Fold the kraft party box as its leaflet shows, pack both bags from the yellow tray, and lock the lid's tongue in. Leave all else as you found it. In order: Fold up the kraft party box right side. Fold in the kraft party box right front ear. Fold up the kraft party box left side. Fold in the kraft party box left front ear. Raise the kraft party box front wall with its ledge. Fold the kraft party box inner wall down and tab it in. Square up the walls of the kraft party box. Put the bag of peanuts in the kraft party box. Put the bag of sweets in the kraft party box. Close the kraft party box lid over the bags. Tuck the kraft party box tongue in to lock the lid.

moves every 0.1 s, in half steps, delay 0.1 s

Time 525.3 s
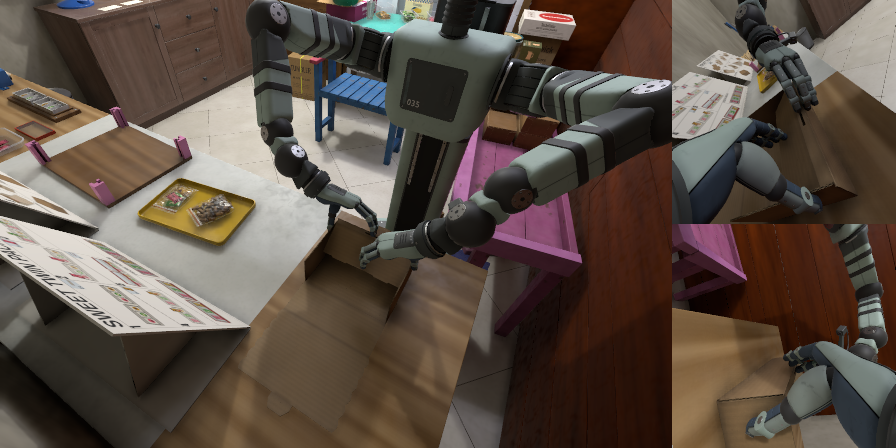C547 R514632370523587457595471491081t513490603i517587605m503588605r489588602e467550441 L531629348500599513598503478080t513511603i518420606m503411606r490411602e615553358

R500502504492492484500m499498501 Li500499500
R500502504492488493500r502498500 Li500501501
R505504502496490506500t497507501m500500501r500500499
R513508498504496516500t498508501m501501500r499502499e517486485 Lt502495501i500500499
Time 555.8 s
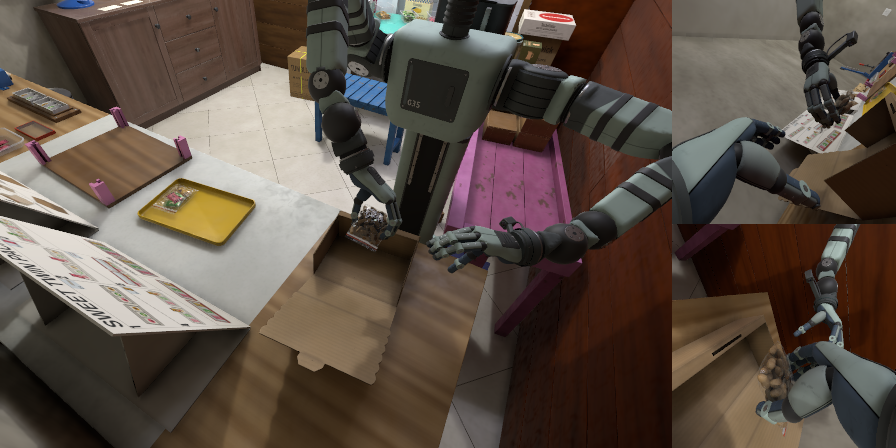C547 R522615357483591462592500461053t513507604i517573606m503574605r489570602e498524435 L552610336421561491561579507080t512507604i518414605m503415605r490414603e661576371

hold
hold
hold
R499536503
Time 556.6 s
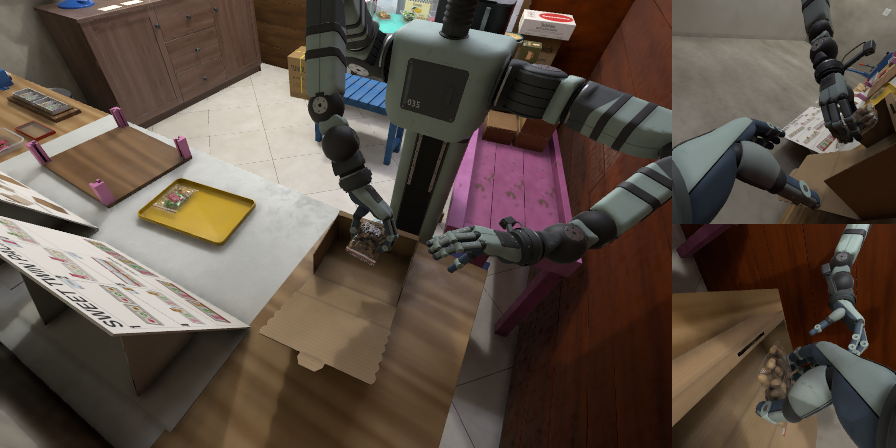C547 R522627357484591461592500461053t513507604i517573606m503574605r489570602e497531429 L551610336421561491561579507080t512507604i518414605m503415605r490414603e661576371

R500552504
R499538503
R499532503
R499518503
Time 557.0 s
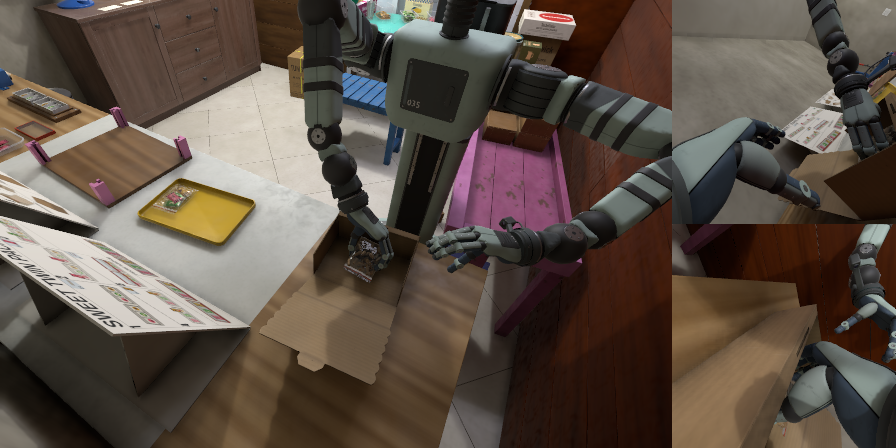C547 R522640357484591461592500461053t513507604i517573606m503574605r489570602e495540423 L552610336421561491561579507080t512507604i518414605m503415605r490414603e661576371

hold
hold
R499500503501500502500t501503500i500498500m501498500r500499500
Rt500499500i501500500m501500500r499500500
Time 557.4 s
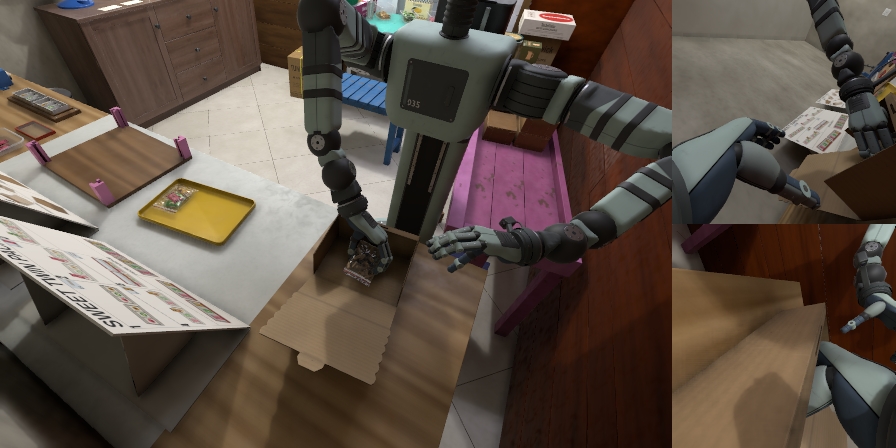C547 R522643357484591461592499461053t513507604i517573605m503574605r489570602e495541422 L552610336421561491561579507080t512507604i518414605m503415605r490414603e661576371

Ri500501500m500501500r500501500
Rr500502500
Rt500499500i500502500m499501500
Rm500502500r500502500
Rt500495500i500506500m500505500r500506500
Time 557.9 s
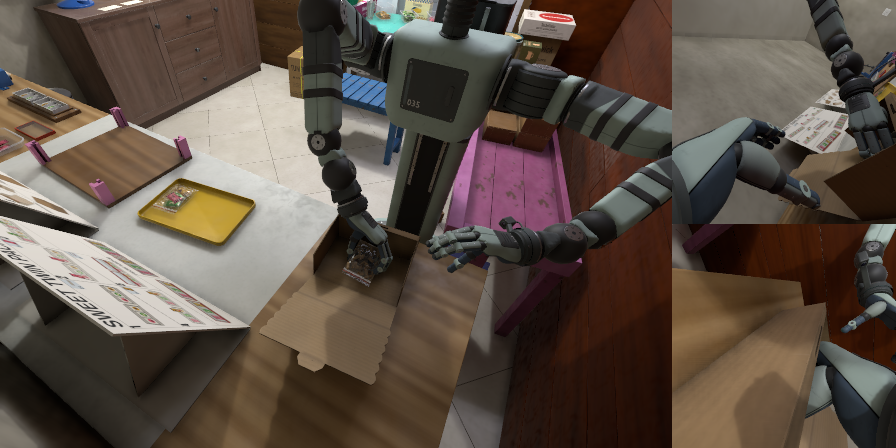C547 R521643357483591461592500461057t513505604i517574605m503575605r489571602e495541422 L551610336421561491561579507080t512507604i518414605m503415605r490414603e661576371

Rt500490500i501509500m500508500r500511500
Rt500487499i501512499m500510500r500513500
Rt500491499i502514497r500511500
Ri501508498
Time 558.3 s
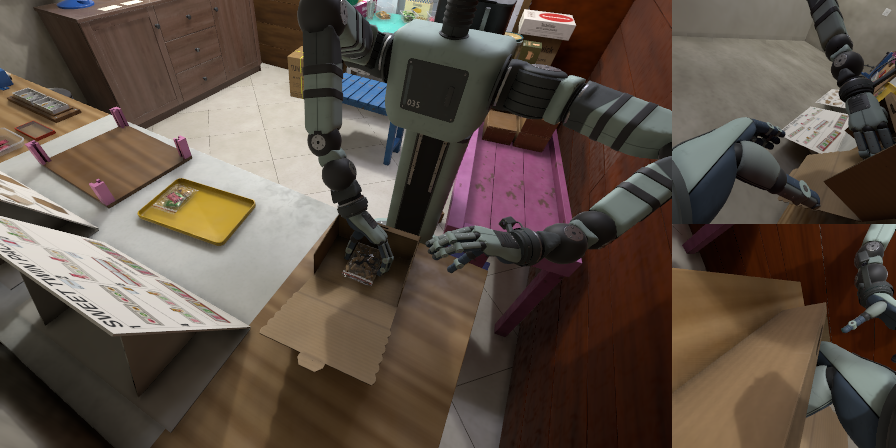C547 R522643357483591461592500461074t513496604i517583605m503583606r489581603e495541422 L551610336421561491561579507080t512507604i518414605m503415605r490414603e661576371

Rt500499500i500501500
Ri500496502
hold
hold
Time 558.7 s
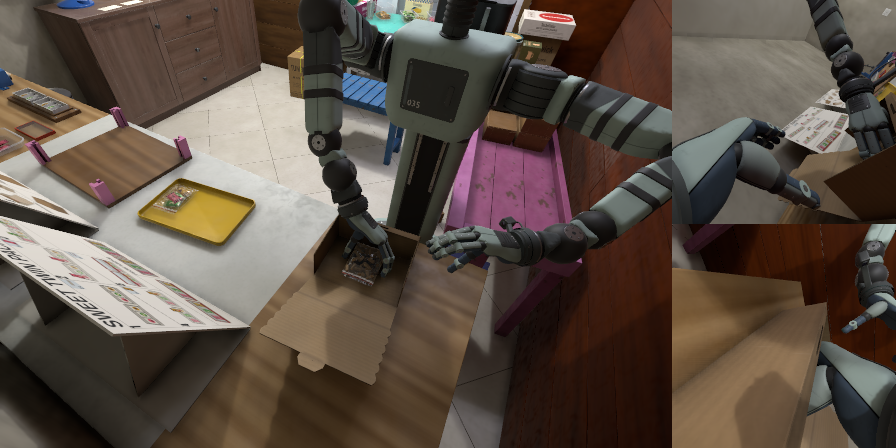C547 R522643357483591461592500461081t513491604i518589604m503586606r489587603e495541422 L551610336421561491561579507080t512507604i518414605m503415605r490414603e661576371

hold
hold
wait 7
R499490503
R499474503
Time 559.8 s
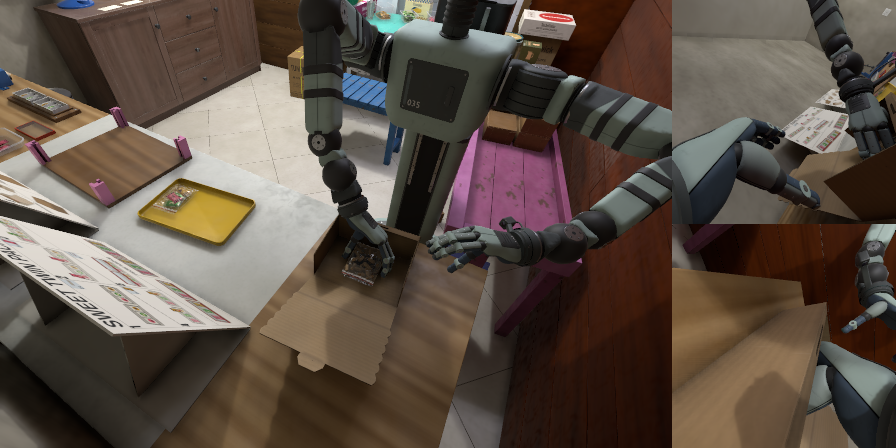C547 R522643357483591461592500461081t513492604i518586605m503586606r489587603e495541422 L551610336421561491561579507080t512507604i518414605m503415605r490414603e661576371

R501450502
R502426504
R500410504
R499404503e502448544
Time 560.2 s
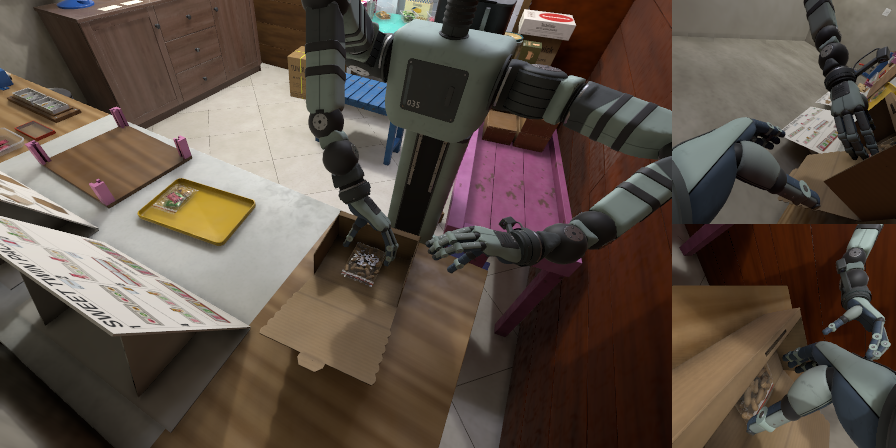C547 R522627357483591461592500461081t513492604i518586605m503586606r489587603e498530429 L551610336421561491561579507080t512507604i518414605m503415605r490414603e661576371

R499426503e499464534
R499464503e501484515
Re500498500
hold
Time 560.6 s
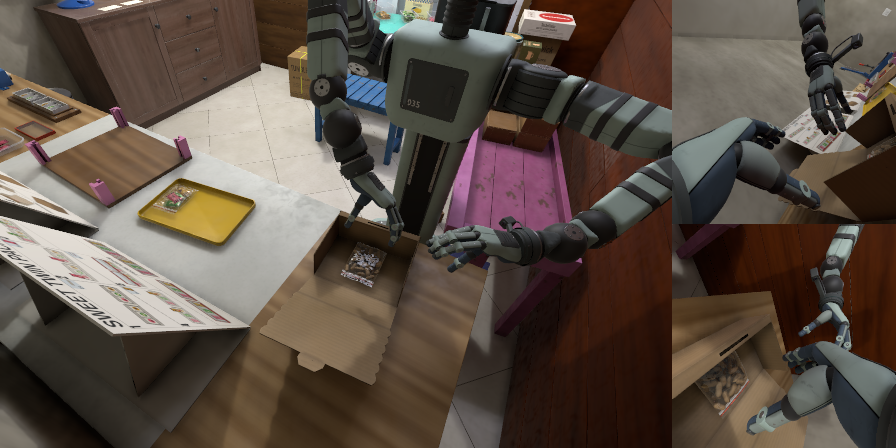C547 R522618357483591462592500461081t513492604i518586605m503586606r489587603e498525434 L551610336421561491561579507080t512507604i518414605m503415605r490414603e661576371

hold
R456502520498500501500t500505500i500498500m500497499r501498500
R414504537t500505501i500496500m500496500r501496500
R396506547496498500500i500496500m500496500
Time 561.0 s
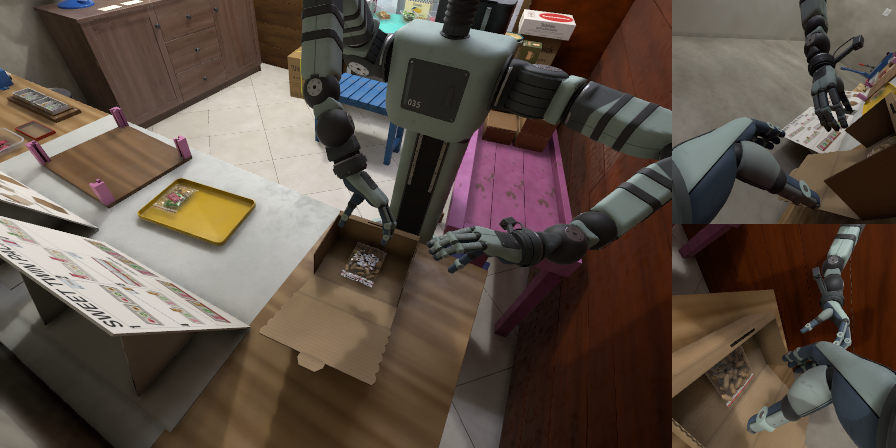C547 R515618359482590461592501461078t513494604i518585605m503585605r489586603e496525435 L552610336421561491561579507080t512507604i518414605m503415605r490414603e661575371

R398508546t500505501m500499500r500497500
R401508544498500501500t500509501i500497501m500498500
R400508542498500501500t500501500i500499500m500499500
R402506541496500502500t500498499
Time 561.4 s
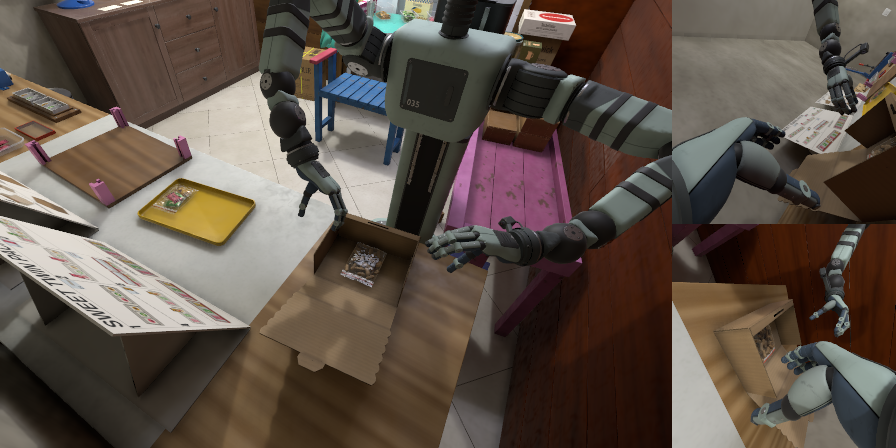C547 R490620370483589459592500462067t513502605i518581606m503582605r490583602e480527445 L551610336421561491561579507080t512507604i518414605m503415605r490414603e661575371

R398506543496500502500t500495499i500501499
R398506543
R401508544498498501500i500501500
R401508544496498502500
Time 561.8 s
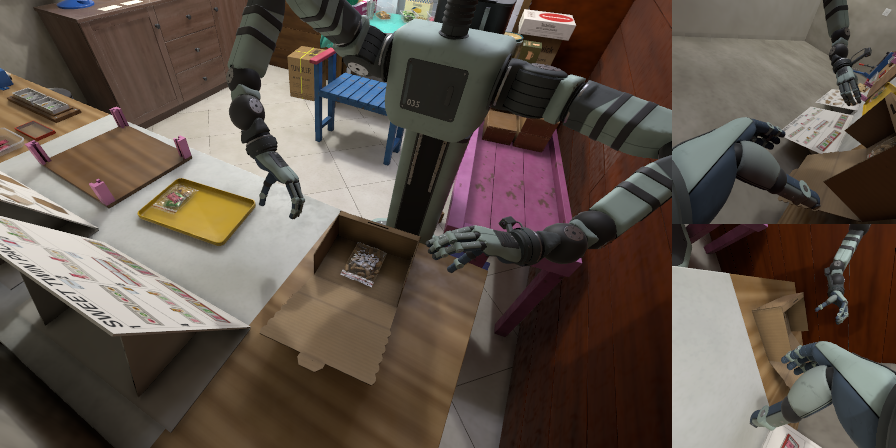C547 R468622378483588456593500462072t513497604i518582605m503582605r490583603e471531453 L551610336421561491561579507080t512507604i518414605m503415605r490414603e661575371

R401508544
R401506544498500501500
R400506542496500502500
R400508542
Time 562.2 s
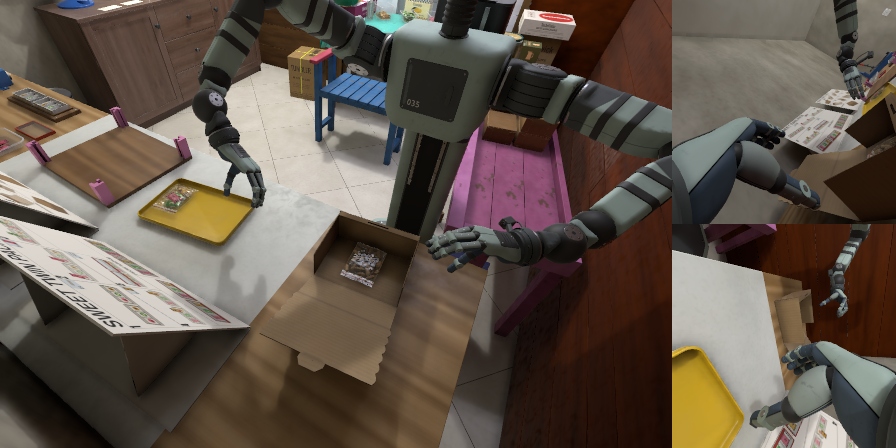C547 R449623387482587455593500463072t513497604i518582605m503582605r490583603e464536459 L551610336421561491561579507080t512507604i518414605m503415605r490414603e661576371

R401508544498500501500
R405506542496500502500
R402506541
R402508541496500502500
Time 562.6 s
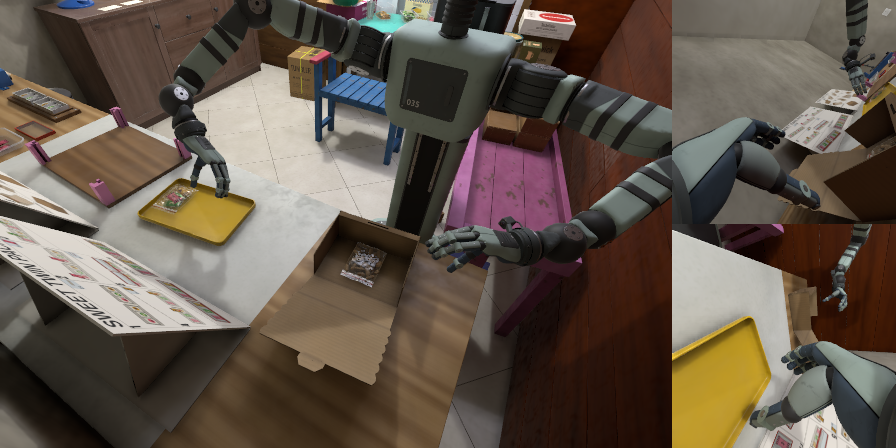C547 R427625395482586453593500463072t513497604i518582605m503582605r490583603e455548466 L551610336421561491561579507080t512507604i518414605m503415605r490414603e661576371

R404508540
R410506539499500503500e482596509
R415504537500500504500e495584489
R439500529497500504500e502568474
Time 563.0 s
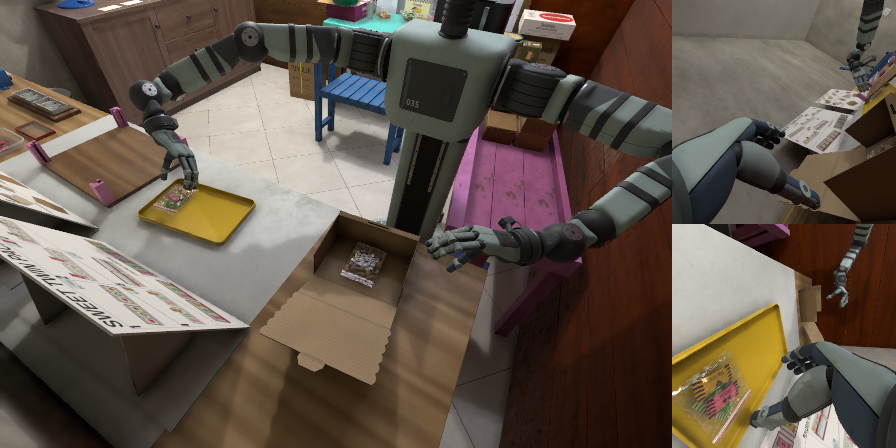C547 R406627404481586452593500464072t513497604i518582605m503582605r490583603e450568470 L551610337422561491561579507080t512507604i518414605m503415605r490414603e661576371

R474498515e503536480
Re500508491
R504496498500502500500
hold
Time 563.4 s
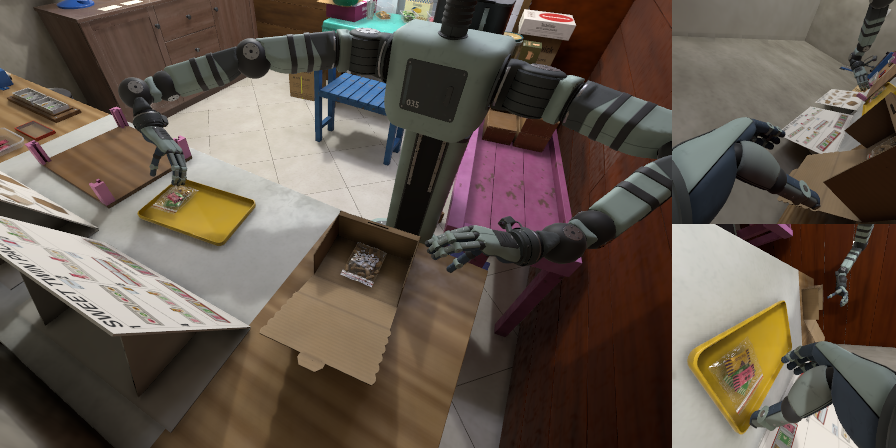C547 R400627406481585451593500463072t513497604i518582605m503582605r490583603e450577467 L551610337421561491561579507080t512507604i518414605m503415605r490414603e661576371

hold
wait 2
R504496500
hold
R505498502
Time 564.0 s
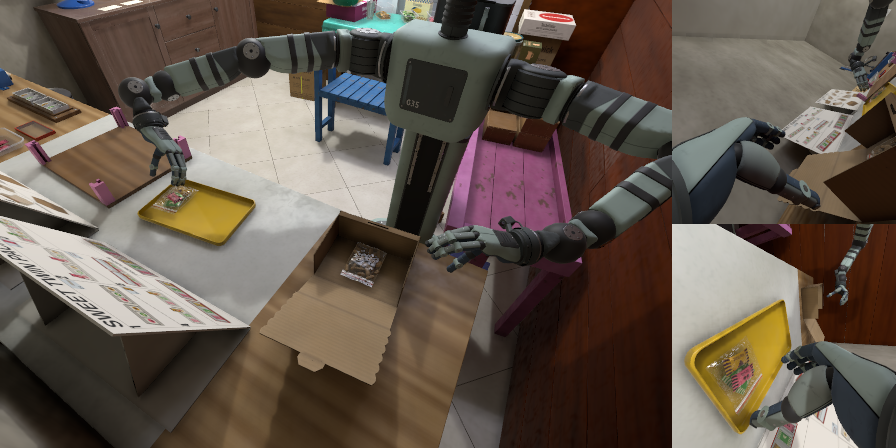C547 R400627406481585451593500463072t513497604i518582605m503582605r490583603e450577467 L551610336421561491561579507080t512507604i518414605m503415605r490414603e661576371

R505498502
hold
R505502502t500499500i500501500m500501500r500501500
R506530499500498500500t500498500i500502500m500502500
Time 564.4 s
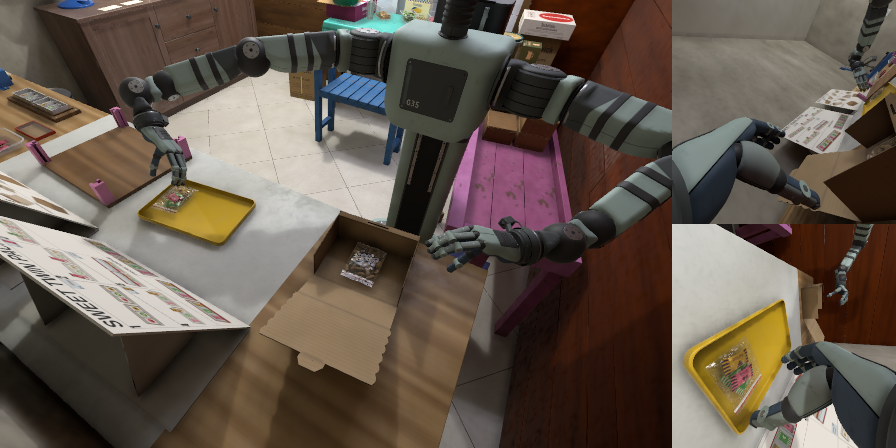C547 R400627406481585451593500463072t513497604i518582605m503582605r490583603e450576468 L551610337421561491561579507080t512507604i518414605m503415605r490414603e661576371

R510558497500496500500
R509554495
R504532498
R504520503
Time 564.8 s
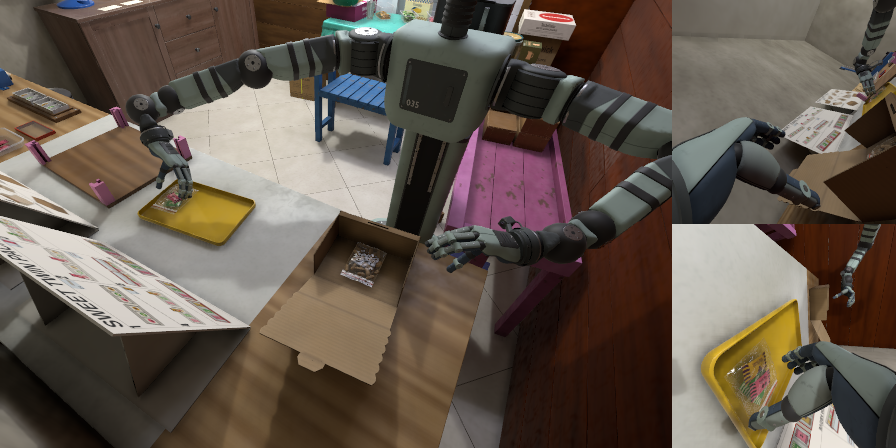C547 R401637405482585451594500465076t513495604i518584605m503583605r490583603e451583465 L551610336422561491561579507080t512507604i518414605m503415605r490414603e661576371

R505518504
R503518501
R503518501
R505514502
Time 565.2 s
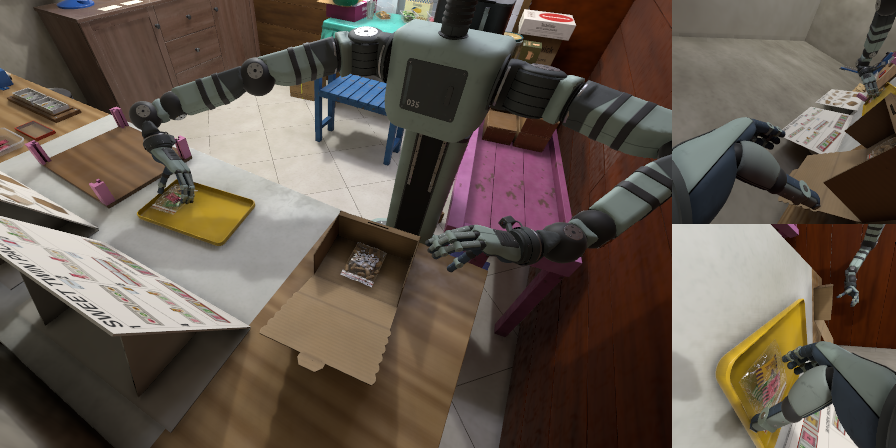C547 R401641405481585450594500465077t509494604i518584605m503583605r490583603e452588462 L552610337421561491561579507080t512507604i518414605m503415605r490414603e661576371

R505512502t504501501
Rt506502501
Rt508502501
Rt510503501
R505504502t511504502
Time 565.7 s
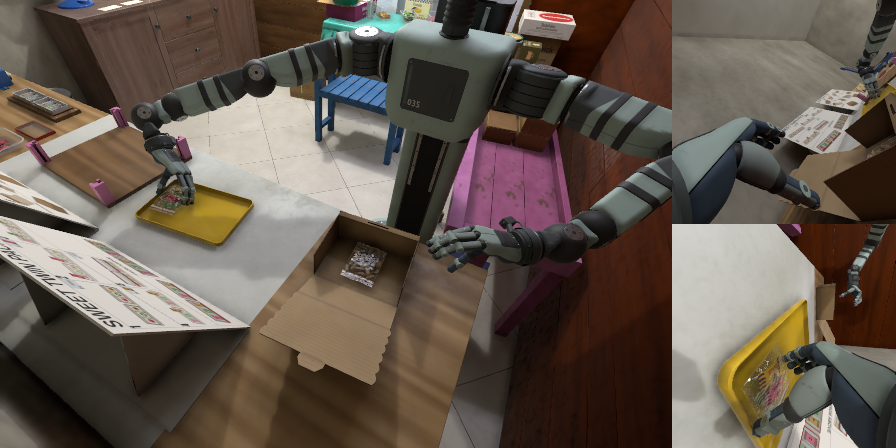C547 R401642405480584450594501465078t507493603i518584605m503583605r490583603e452588462 L552610336421561491561579507080t512507604i518414605m503415605r490414603e661576371

R505494502t512504502
R506490504t512505502
R511494503t511505501
R513498503
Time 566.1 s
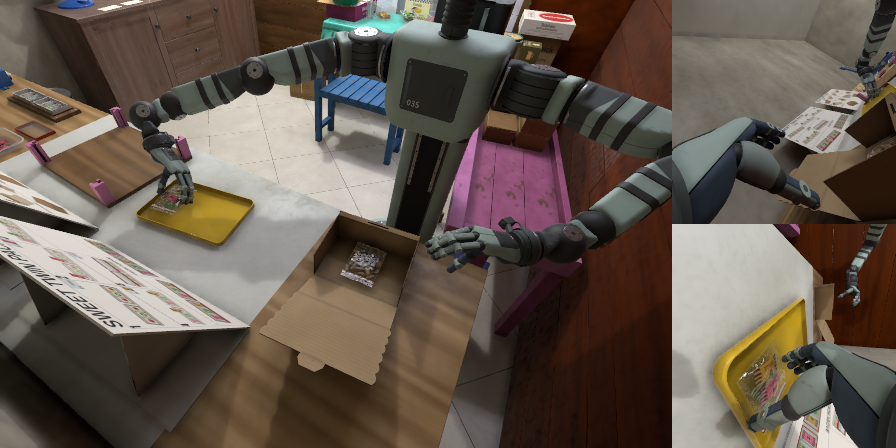C547 R401640404481585450594501465077t513494604i518584605m503583605r490583603e452586463 L551610336422561491561579507080t512507604i518414605m503415605r490414603e661576371

R511504503
R508512503t505504501
R506516504t505505501
R506516504t505505501
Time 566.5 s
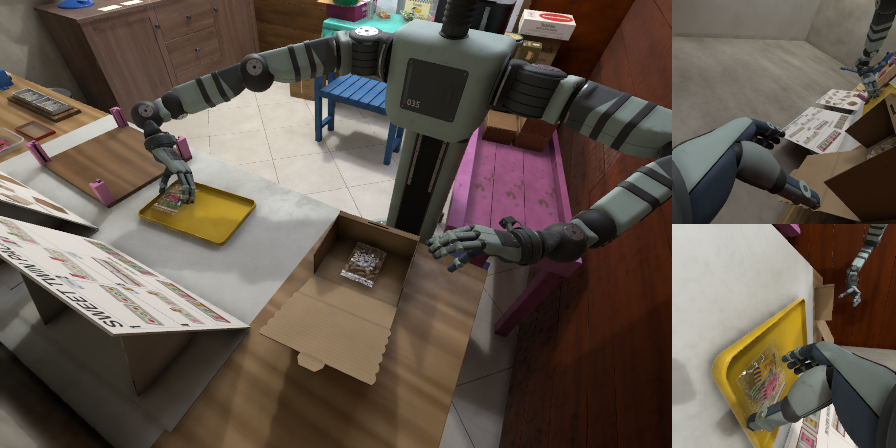C547 R402641405480584450594501465078t514494604i518584605m503583605r490583603e451585464 L552610337421561491561579507080t512507604i518414605m503415605r490414603e661576371

R504516503t506506501
hold
hold
Rt508506502
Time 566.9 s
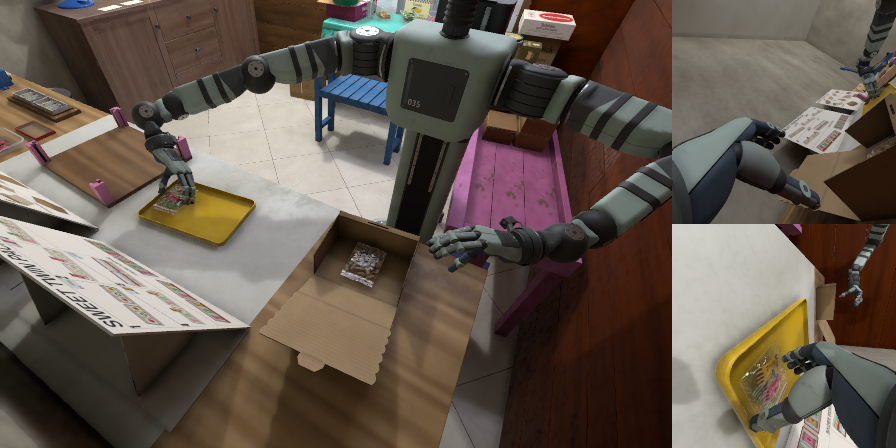C547 R402641405479584451593502464077t511494604i518584605m503583605r490583603e451586464 L552610337421561491561579507080t512507604i518414605m503415605r490414603e661576371

R508506503
R508492503
R508484503
R506486504
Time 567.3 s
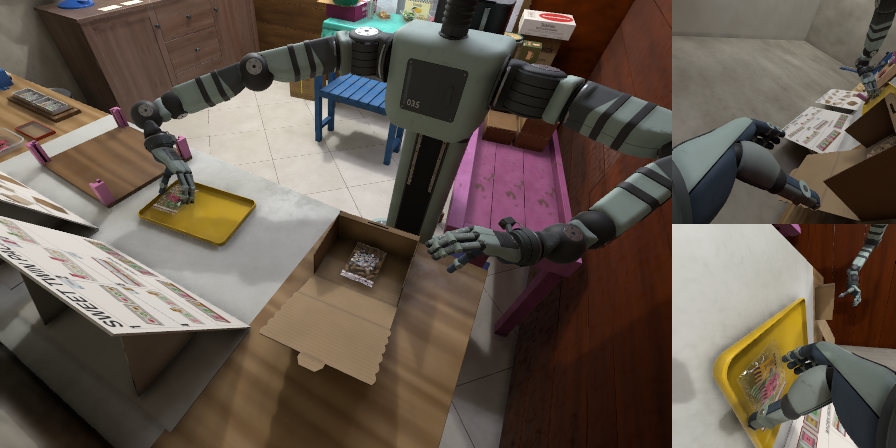C547 R402640404480585451594501465075t515496605i518584605m503583605r490583603e451585465 L551610336422561491561579507080t512507604i518414605m503415605r490414603e661576371

hold
Rt500501500
Rt499500500
Rt497499499
Rt496497499
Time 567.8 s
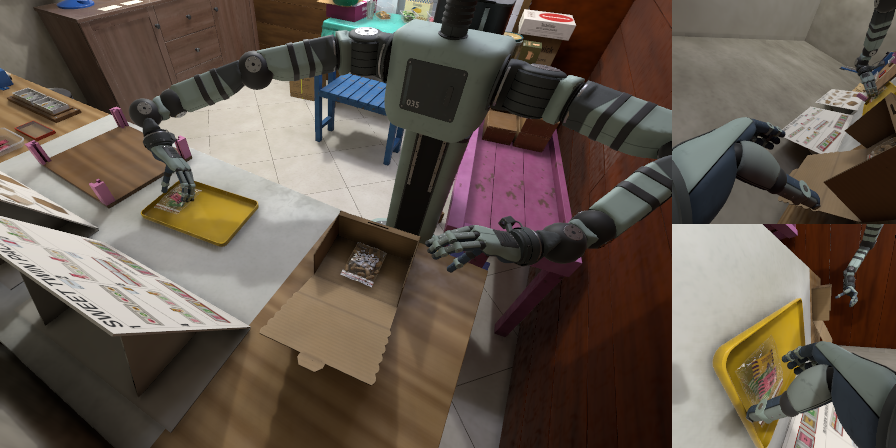C547 R402639405482585451594500465072t518499606i518584605m503583605r490583603e451584465 L551610336421561491561579507080t512507604i518414605m503415605r490414603e661576371

R505490502t495496499
R505482502
R505484502
R509492500
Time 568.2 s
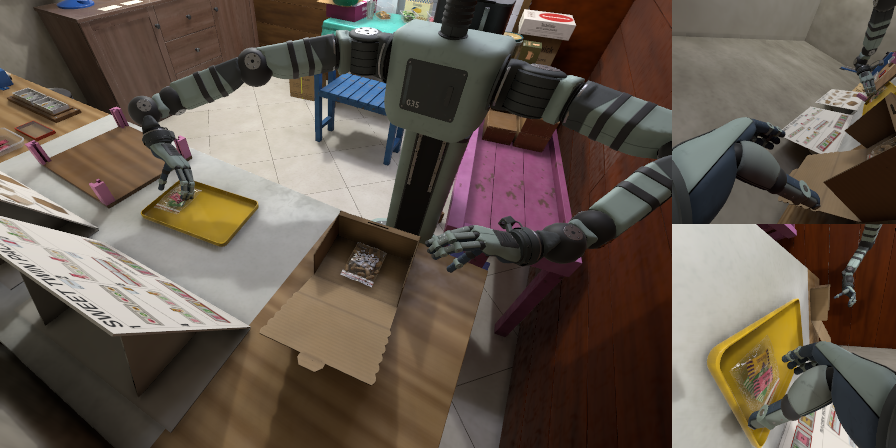C547 R403637405482585451594500465076t513495605i518584605m503583605r490583603e450581466 L551610337421561491561579507080t512507604i518414605m503415605r490414603e661576371

R511498499
R511498499
R509498500
hold
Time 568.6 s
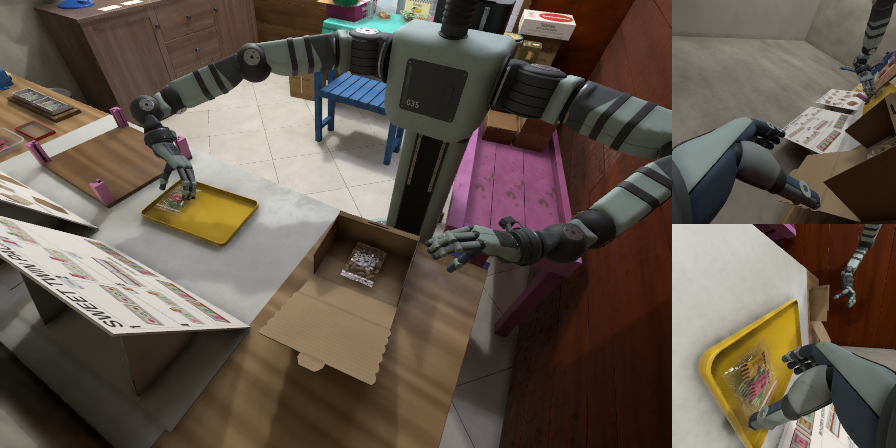C547 R404636404481585451594500465076t513495605i518584605m503583605r490583603e450580467 L551610336421561491561579507080t512507604i518414605m503415605r490414603e661576371

hold
R507504501
R511510499
R509512500
